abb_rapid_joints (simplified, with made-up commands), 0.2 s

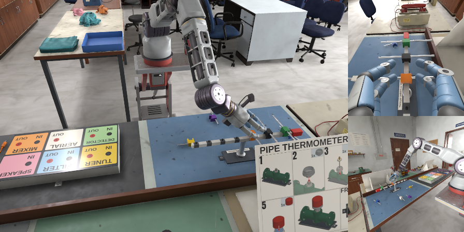R joints -8 57 82 66 58 -38, 846 291 104, -2 78 -63, 100 1 -2, 42, tips 18 -29 147, 18 29 147, -18 29 146, -18 -29 147. Torso joints 538. Base. Camera 1507 -143 681, -80 14 -59, 18 98 0
MoveAbsJ [-8.4,57.3,81.5,65.8,57.8,-37.9], v10, fine, tool0;
g_MoveTo 41.8;
Set_thumb [18.4,-28.9,146.7];
Set_index [18.4,28.9,146.6];
Set_middle [-18.4,29.0,146.4];
Set_ring [-18.4,-28.8,146.6];
Set_torso [538.3];
Set_base [0.0,0.0,0.0];

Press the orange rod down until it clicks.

MoveAbsJ [-8.6,58.2,81.4,66.4,57.5,-38.6], v40, fine, tool0;
Set_thumb [18.4,-29.0,146.6];
Set_index [18.4,29.2,146.6];
Set_middle [-18.4,28.4,146.3];
Set_ring [-18.4,-28.3,146.1];
Set_base [0.0,-0.2,0.0];
